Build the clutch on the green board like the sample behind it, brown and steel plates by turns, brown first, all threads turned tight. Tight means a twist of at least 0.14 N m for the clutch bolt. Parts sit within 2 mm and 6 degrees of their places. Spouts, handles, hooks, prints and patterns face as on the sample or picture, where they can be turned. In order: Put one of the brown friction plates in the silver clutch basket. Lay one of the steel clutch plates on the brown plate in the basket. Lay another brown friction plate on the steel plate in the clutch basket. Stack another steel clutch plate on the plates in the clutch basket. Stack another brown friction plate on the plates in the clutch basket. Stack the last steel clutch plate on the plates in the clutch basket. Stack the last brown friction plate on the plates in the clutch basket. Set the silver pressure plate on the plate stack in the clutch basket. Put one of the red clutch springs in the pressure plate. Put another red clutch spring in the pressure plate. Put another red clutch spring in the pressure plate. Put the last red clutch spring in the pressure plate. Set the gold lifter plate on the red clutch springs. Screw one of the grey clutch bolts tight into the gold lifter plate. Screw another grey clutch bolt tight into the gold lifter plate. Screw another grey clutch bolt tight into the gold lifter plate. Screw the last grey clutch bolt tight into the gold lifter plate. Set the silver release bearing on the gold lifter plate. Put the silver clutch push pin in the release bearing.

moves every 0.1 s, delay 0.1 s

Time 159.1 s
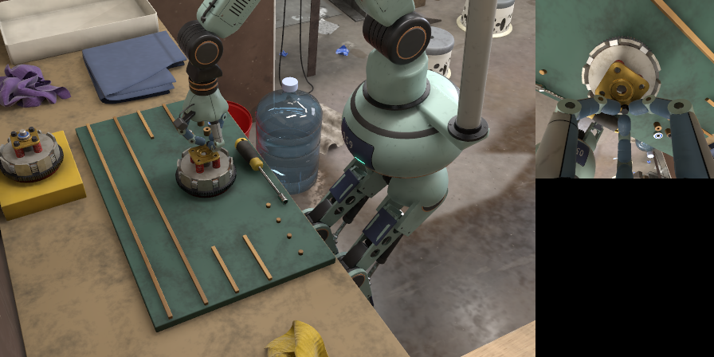C542 R468712511500600500442500581014t500485632i513508632m487507632e527592540

R500500500500445500500
R500500500500445500500
R500500500500445500500m500501500
R500500500500445500500
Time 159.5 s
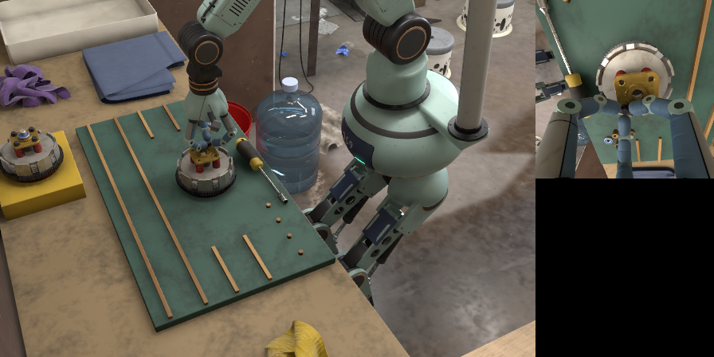C542 R468712511500600500401500512014t500485632i513508632m487507632e528592540

R500500500500445500500
R500500500500445500500
R500500500500445500500
R500500500500445500500
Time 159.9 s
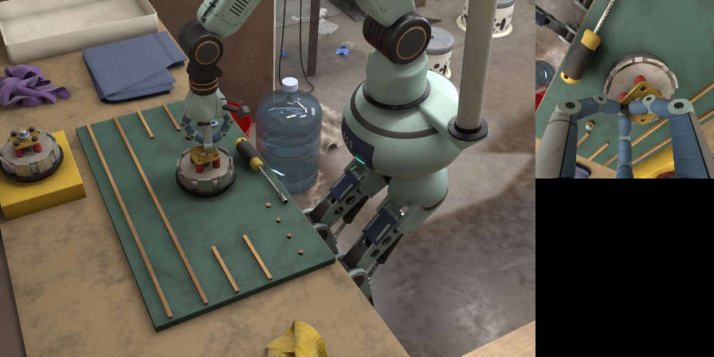C542 R468712511500600500424500434014t500485632i513508632m487508632e528592540

R500500500500444500500
R500500500500445500500
R500500500500445500500
R500500500500445500500
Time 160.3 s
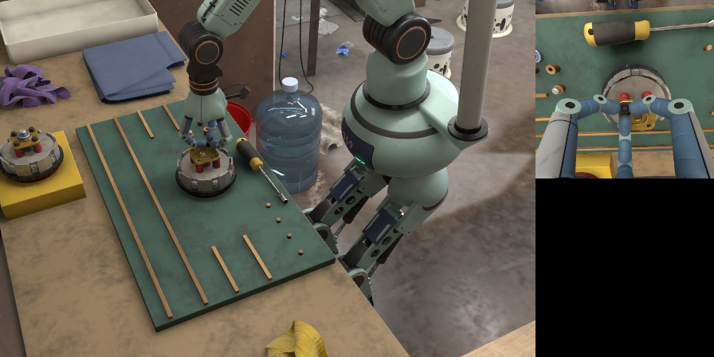C542 R468712511500600499497499400014t500485632i513508632m487508632e528592540

R500500500500445500500
R500500500500445500500
R500500500500445500500
R500500500500445500500
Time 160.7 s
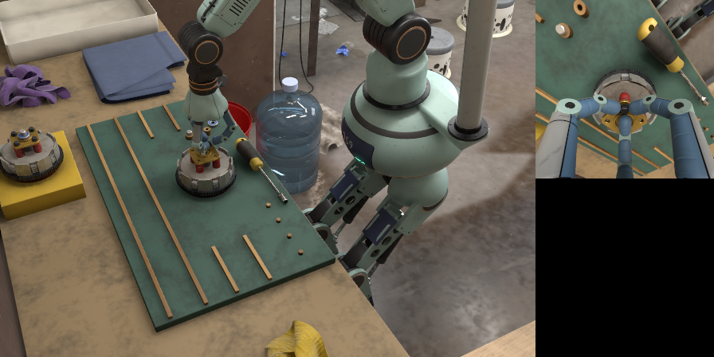C542 R468712511500600499572499430014t500485632i513508632m487508632e528592540

R500500500500444500500
R500500500500448500500
R500500500500467500500
hold
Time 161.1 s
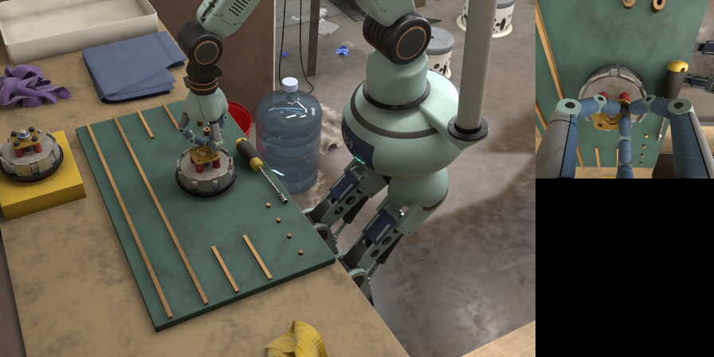C542 R468712511500600500600500504014t500485632i513508632m487508632e527592540

hold
hold
R500500500500501500500t500505500i496498500m504497500
R500500500500504500500
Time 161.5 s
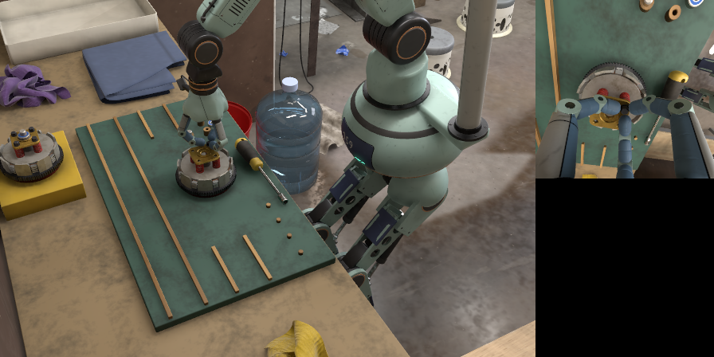C542 R468712511500600500599500514014t500485632i513508632m487508632e527592540

R500500500500515500500i496498500
R500500500500528500500t500504500i496497500m504498500
R500500500500541500500t500501500i499499499m502499499
R500500500500550500500t500503498i496498497m504497497
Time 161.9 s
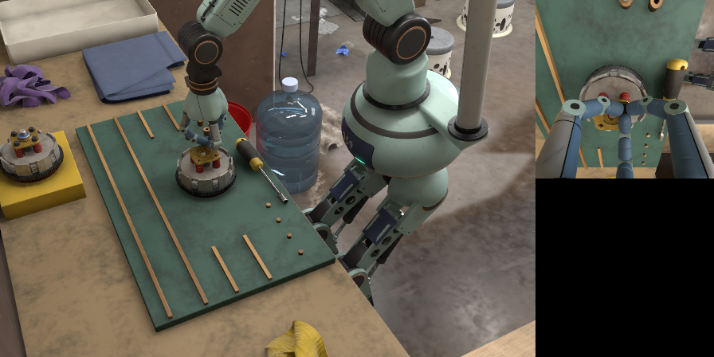C542 R468712511500600500599500484006t500489633i510506633m490506633e527592540

R500501500500555500500i496498496m504497496
R500501500500555500500
R500501500500555500500
R500501500500556500500t500503498i495498497m504497497
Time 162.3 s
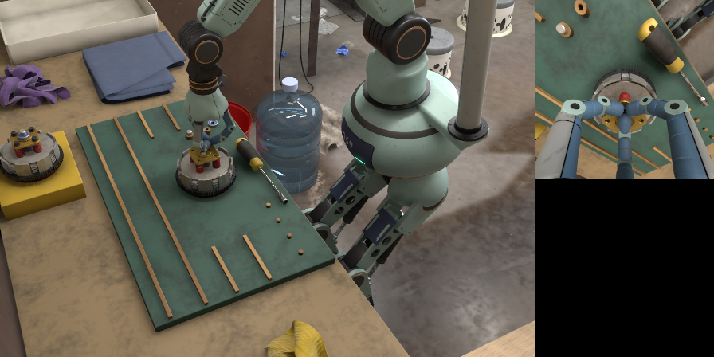C542 R468712511500600499556499417006t500490632i510506632m491506632e528592540

R500500500500555499500t500503497i494497496m505497496
R500500499500555499500t500504497m506496496
R500501500501556500500i493496495m507496495
R500500500501555500500
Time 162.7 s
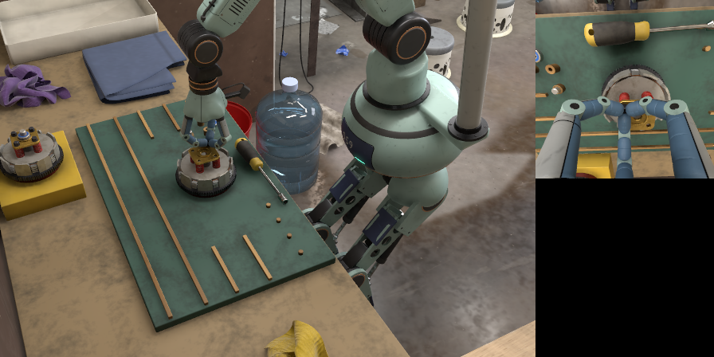C542 R468712511500600499477499403005t500490632i509506632m491505632e528592540

R500500500500555500500t500505496i492495494m508496494
R500500500500556500500
R500500500500555500500t500506496i491494493m510496493
R500500500500555500500
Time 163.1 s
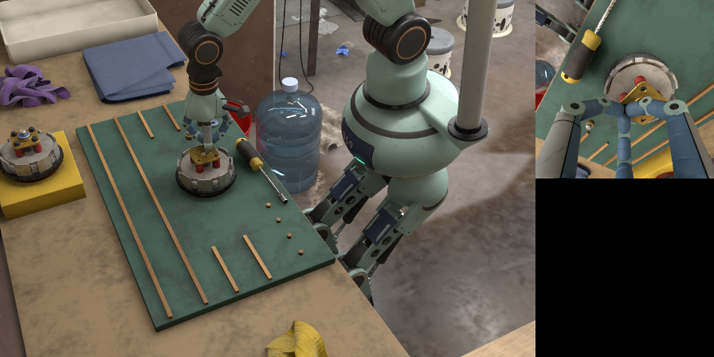C542 R468712511500600500413500451005t500490632i509506632m491505632e528592540

R500500500500555500500
R500500500500555500500
R500500500500555500500
R500500500500555500500
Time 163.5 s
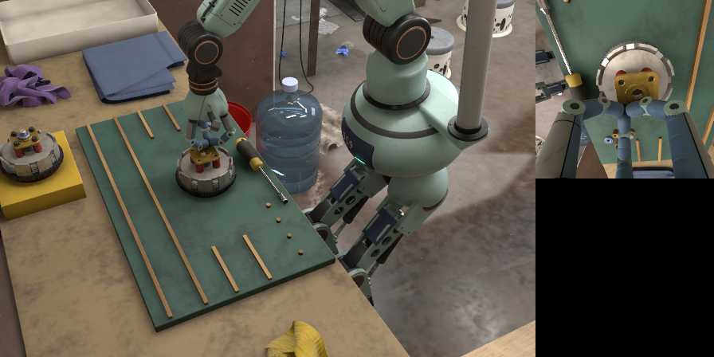C542 R468712511500600500405500532005t500490632i509506632m491505632e527592540

R500500500500555500500
R500500500500555500500
R500500500501555500500
R500500500501555500500
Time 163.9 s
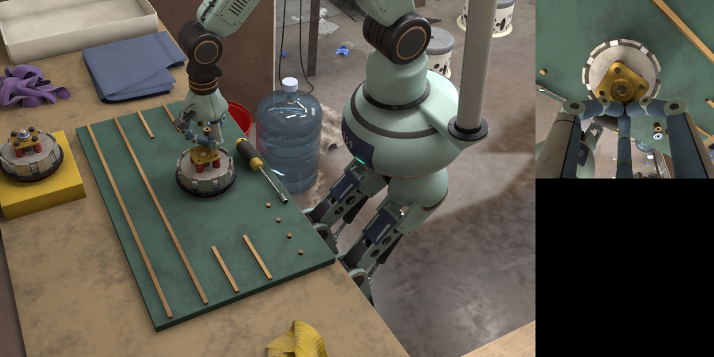C542 R468712511500600499459501591005t500490632i509506632m491505632e527592540

R500500500500555500500
R500500500500552500500
R500500500500532500500
R500500500500511500500
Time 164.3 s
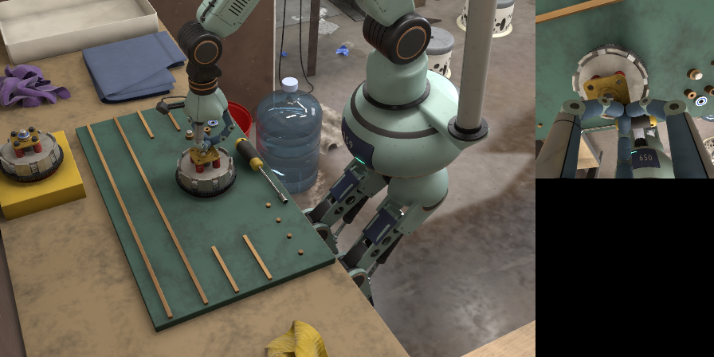C542 R468712511501600499533500594005t500490632i509506632m491505632e527592540

hold
hold
R500500500500499500500t500505497i493495495m508497495
R500500500500496500500t500502499i498498498m503499498
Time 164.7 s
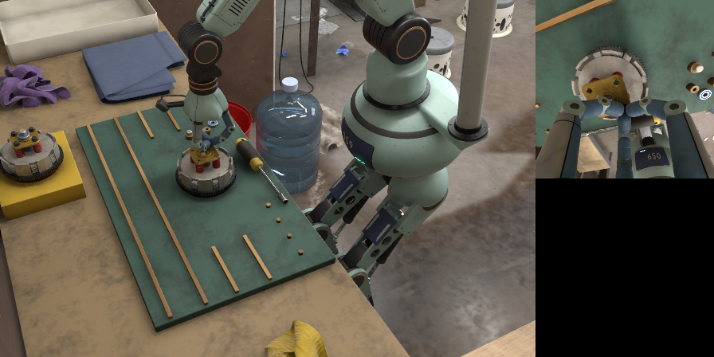C542 R468712511501600499537500593005t500490632i509506632m491505632e527592540

R500500500500485500500t500499500i501500500m499501500
R500500500500472500500t500496500i503502500m497502500
R500500500500459500500i504502500
R500500500500450500500m497502500
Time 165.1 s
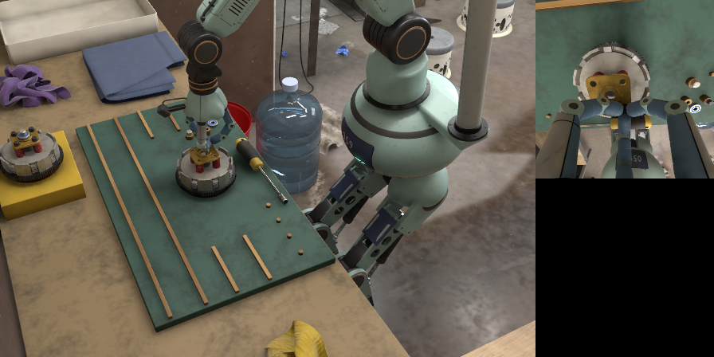C542 R468712511501600499508500600008t500488632i510506632m489506632e527592540

R500500499500446500500t500498500
R500500499500444500500i501500501
R500500500499445500500t500499501i501500501m499501501
R500500500499445500500
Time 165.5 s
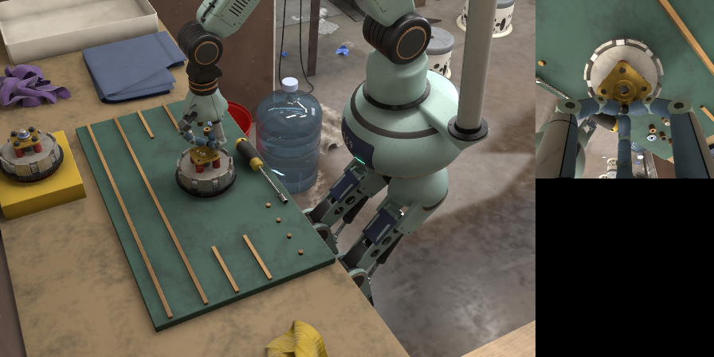C542 R468712511500600500433500575014t500485632i513508632m487507632e527593540

R500500500500445500500
R500500500500444500500
R500500500500444500500
R500500500500445500500
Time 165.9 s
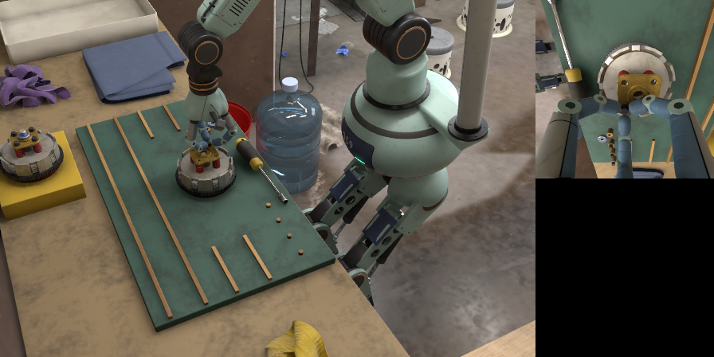C542 R468712511500600500400500501015t500485633i513508633m487508633e528592540

R500500500500445500500
R500500500500444500500
R500500500500445500500
R500500500500444500500
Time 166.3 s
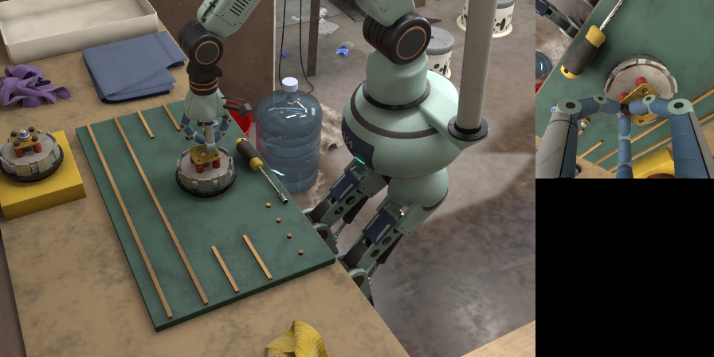C542 R468712511500600500431500427015t500485633i513508633m487508633e528592540

R500500500500444499500
R500500500500445499500
R500501500500445500500
R500500500499445500500
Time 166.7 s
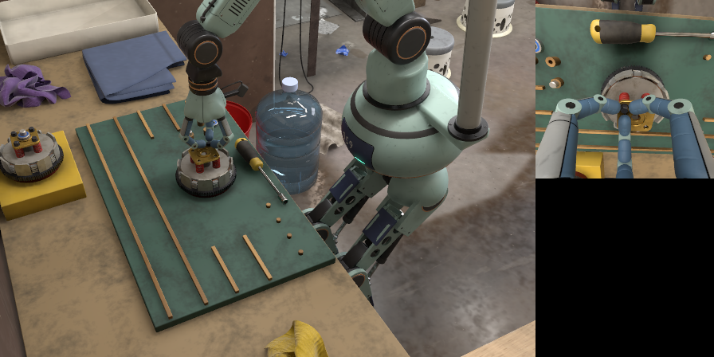C542 R468712511501600500507500400015t500485633i513508633m487508633e527593540

R500500500499444500500
R500500500500445500500
R500500500500445501500
R500500500500445500500
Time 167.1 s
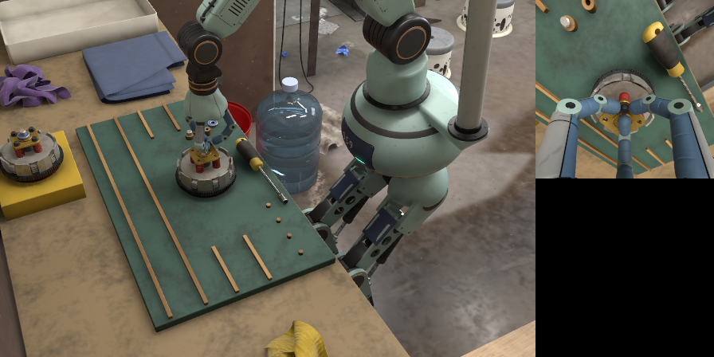C542 R468712511501600500578499438015t500485633i513508633m487508633e527593540

R500500500500444500500
R500500500500449500500
R500500500500468500500
hold
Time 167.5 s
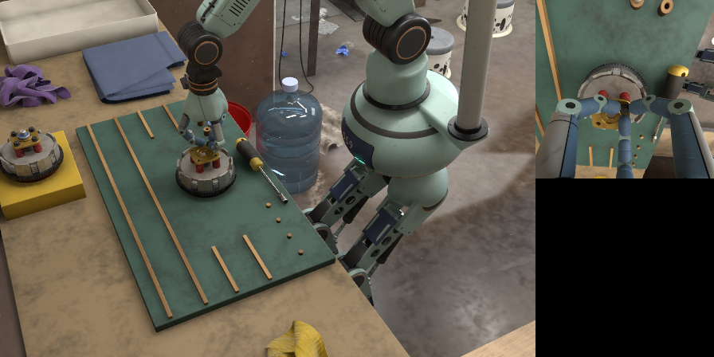C542 R468712511500600500600500509015t500485633i513508633m487508633e527593540

R500500500499498500500
hold
hold
R500500500501501500500t500505500i496497500m505497500
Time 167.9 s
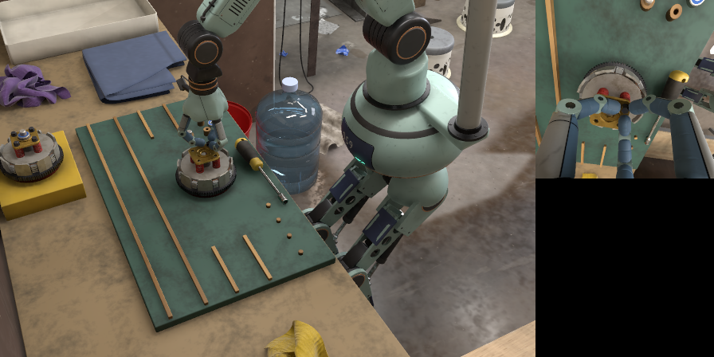C542 R468712511500600499599500514015t500485633i513508633m487508633e527592540

R500500500501504500500
R500500500500515500500t500505500i495497500
R500500500500528500500t500505500i495498500m505497500
R500500500500541500500t500501499i497499498m503498498
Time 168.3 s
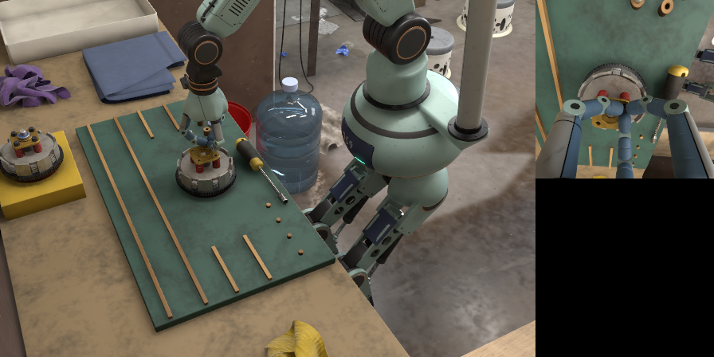C542 R468712511500600500600500498006t500489633i510505633m490506633e527592540

R500501500500550500500t500503497i495498495m505497495
R500501500500554500500
R500501500500555500500i495498496
R500500500500556500500i495497496m505497496
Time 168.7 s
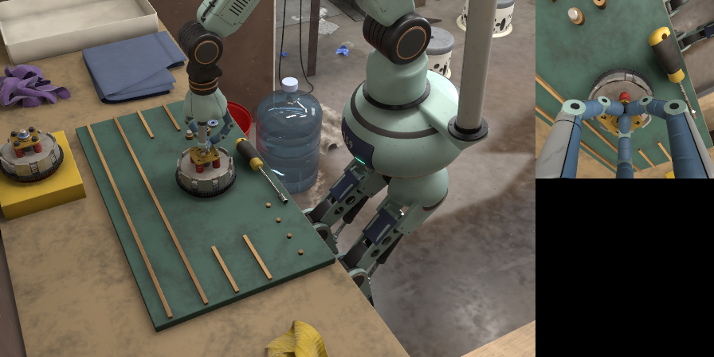C542 R468712511500600499572499431005t500490632i510505632m491505632e528592540

R500500500500555500500t500504497i494497496m506497496
R500500500500555500500i493496495m507496495
R500500500500555499500
R500500500500555499500t500505496i492495494m508496494
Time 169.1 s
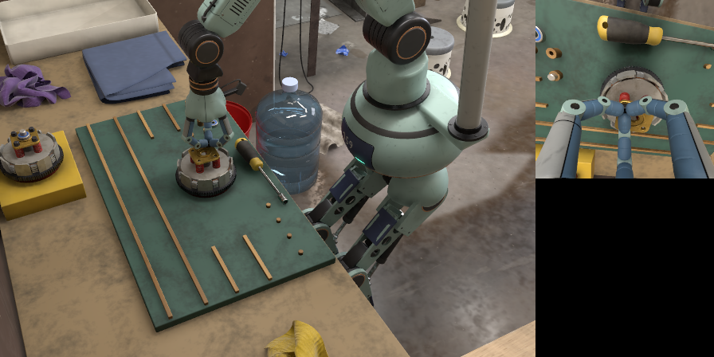C542 R468712511500600499497499400005t500490632i509505632m491505632e528592540

R500500500501554500500
R500500500501555500500t500506495i491494493m510496493
R500500500500556500500
R500500500500556500500t500507495i490493492m511495492
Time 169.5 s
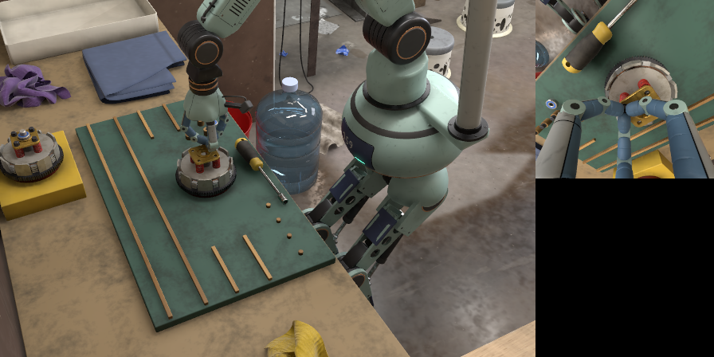C542 R468712511500600500425500434005t500490632i509505632m491504632e527592540

R500500500500556500500
R500500500500555500500
R500500500500555500500
R500500500500555500500
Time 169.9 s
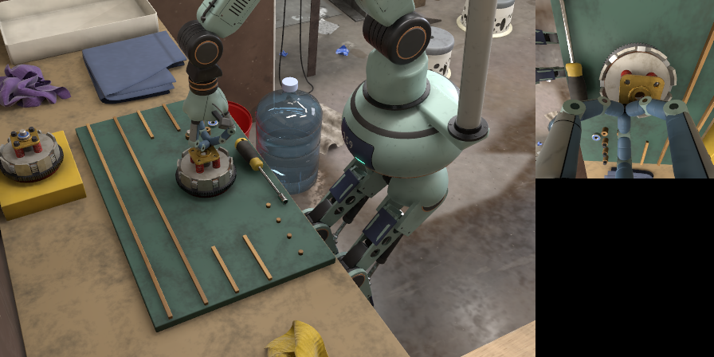C542 R468712511500600500401500511005t500490632i509505632m491504632e527592540

R500500500500555500500
R500500500500555500500
R500500500500555500500
R500500500501555500500
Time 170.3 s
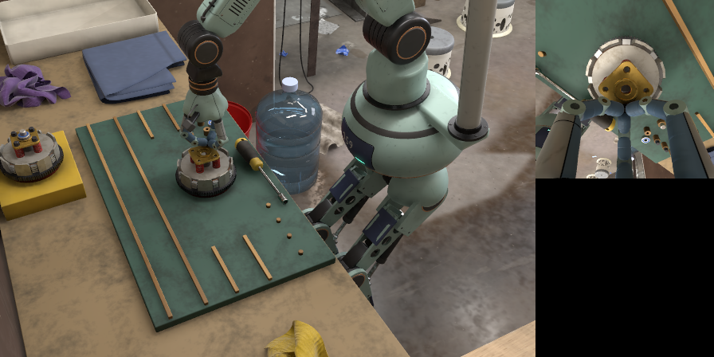C542 R468712511500600499441501581005t500490632i509505632m491504632e527592540

R500500499501555500500
R500500499500556500500
R500500500500552500500
R500500500500533500500
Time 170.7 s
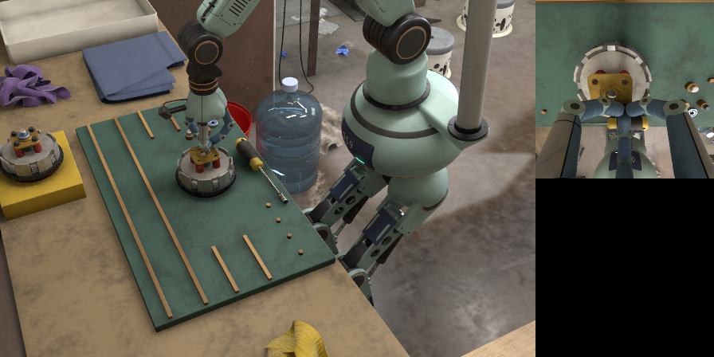C542 R468712511500600499519501598005t500490632i509505632m491504632e527592540

hold
R500500500500502500500
hold
hold
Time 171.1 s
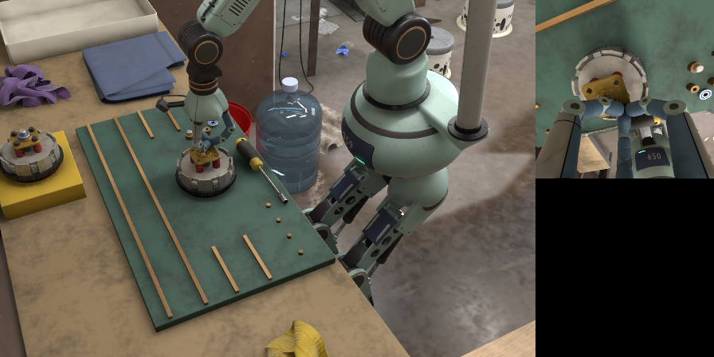C542 R468712511500600499538500593005t500490632i509505632m491504632e527592540

R500500500500498500500t500505496i493494494m509497494
R500500500500495500500t500502499i498498498m503499498
R500500500500485500500t500499500i501501500m499501500
R500500500500473500500t500497500i503502500m497502500
